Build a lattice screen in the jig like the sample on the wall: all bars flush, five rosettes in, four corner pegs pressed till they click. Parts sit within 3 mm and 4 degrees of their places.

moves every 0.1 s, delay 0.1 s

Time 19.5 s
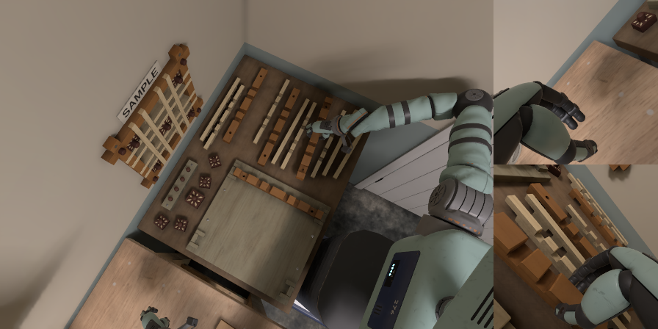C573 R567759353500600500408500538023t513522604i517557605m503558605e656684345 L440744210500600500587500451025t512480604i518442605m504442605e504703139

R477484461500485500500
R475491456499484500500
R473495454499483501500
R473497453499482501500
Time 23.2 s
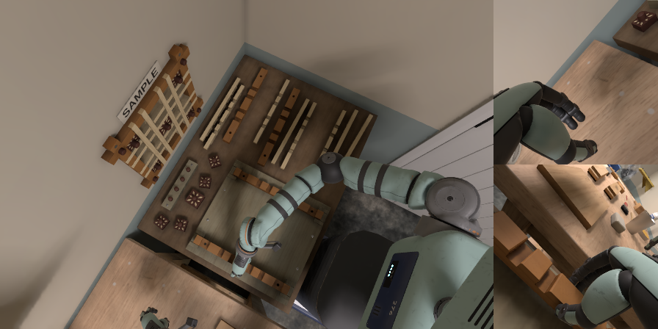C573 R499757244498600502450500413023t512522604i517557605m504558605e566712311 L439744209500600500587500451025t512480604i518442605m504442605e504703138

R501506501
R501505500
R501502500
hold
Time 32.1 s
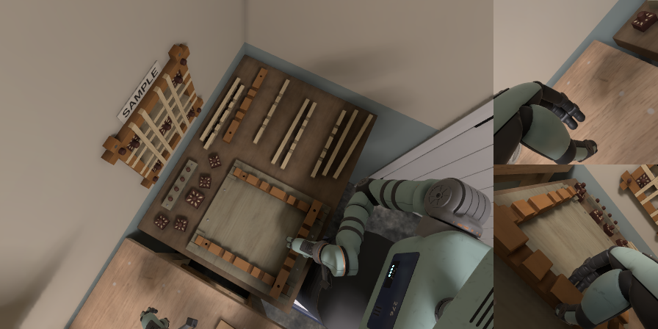C573 R544755256500600500413500549023t513522604i518557605m503558605e605744298 L439744209500600500587500451025t512480604i518442605m504442605e504703139

hold
hold
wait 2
R502499502
hold
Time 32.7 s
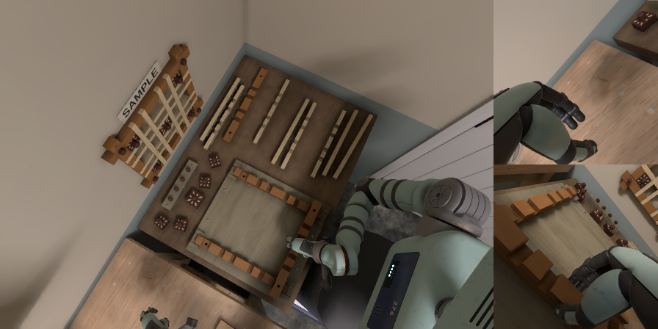C573 R544755256500600500413500549023t513522604i518557605m503558605e605743299 L439744209500600500587500451025t512480604i518442605m504442605e504703138

hold
R501498500
hold
R501502500
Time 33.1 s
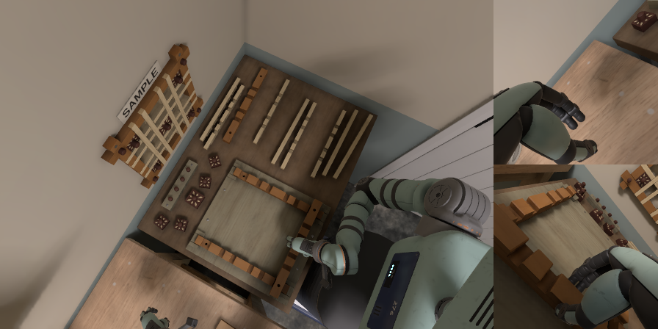C573 R544755256500600500413500549023t513522604i518557605m503558605e605743299 L439744209500600500587500451025t512480604i518442605m504442605e504703138

R501508500502500501500
R502510500
R502510500501500500500
R501507501
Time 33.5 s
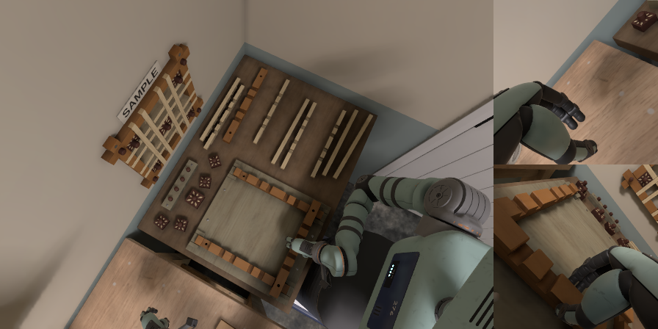C573 R544759256500600502413498549023t512522604i518557605m503558605e604743301 L439744209500600500587500451025t512480604i518442605m504442605e504703138

R501502501m500494497
hold
hold
R501501500
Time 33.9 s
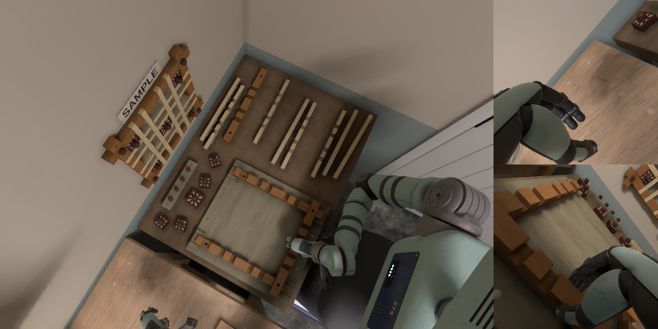C573 R544761256500600503413499549023t512522604i518557605m503558605e604742303 L439744209500600500587500451025t512480604i518442605m504442605e504703138

R501503500e496497505
R501502500
R502502500t501512497i500492498m500495498
R502500500t500504499i500497499m500498499
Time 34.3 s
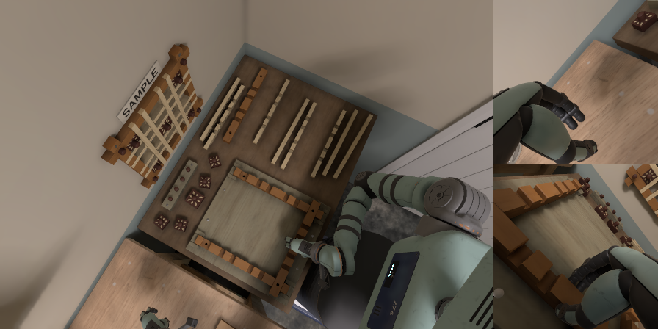C573 R544762256500600503413499549023t512522604i518557605m503558605e603741304 L439744209500600500587500451025t512480604i518442605m504442605e504703138

R501498500t500499500i500501500m500501500
R501498500t500499500i500501500m500501500
R501497500t500498500i500502500m500502500
R501493501t500498500i500502500m500503500
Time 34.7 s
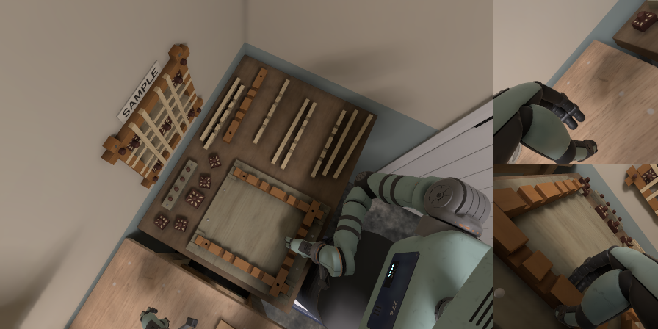C573 R544762256500600503413499549026t512520604i518559605m503559605e603741304 L439744209500600500587500451025t512480604i518442605m504442605e504703138

R501488502t500497500i500503500
R500482507t500498500i500502500m500501500
R497477515i500502500m500501500
R492480529500500501500t501499500e497492519
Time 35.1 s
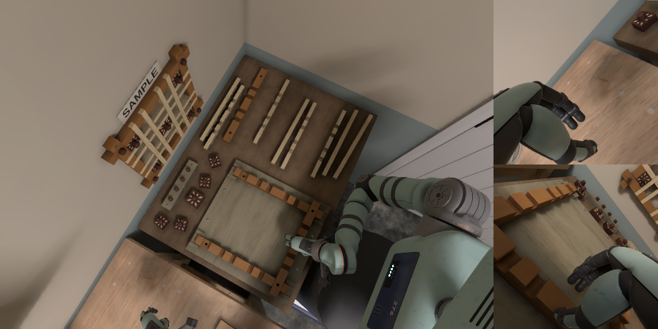C573 R543756259500600502413499548032t512517604i518562605m503562605e604742302 L439744209500600500587500451025t512480604i518442605m504442605e504703138

R488486542e495481541
R486492550e498473550
R486495552e503468551
R486496551500499501500t500499500e507467547
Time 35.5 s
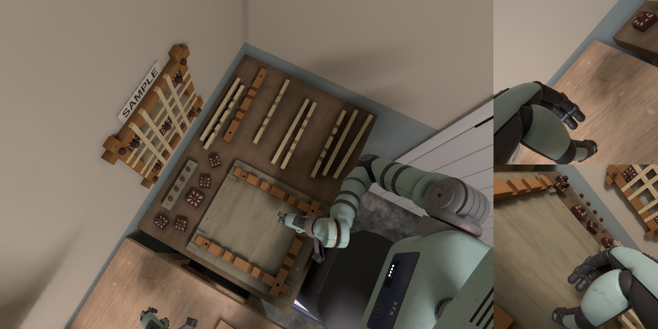C573 R538751277499600502412498548033t513517604i518563605m503562605e604735316 L439744209500600500587500451025t512480604i518442605m504442605e504703139

R486496551e511467541
R486496551e513469534
R486496551500500501500e514471528
R485497552
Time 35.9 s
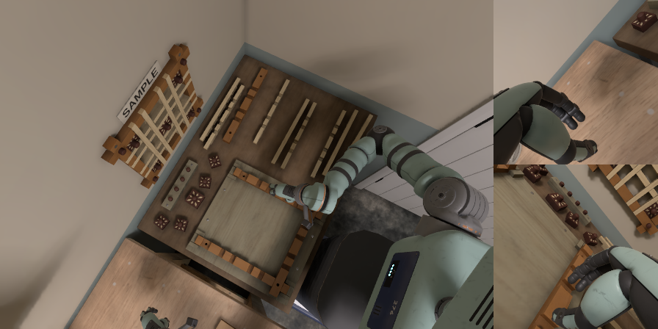C573 R531750300499600502412498548034t513516604i518563605m503562605e609721334 L439744209500600500587500451025t512480604i518442605m504442605e504703138

R485497552
R486497551500500501500
R486497551
R486497551
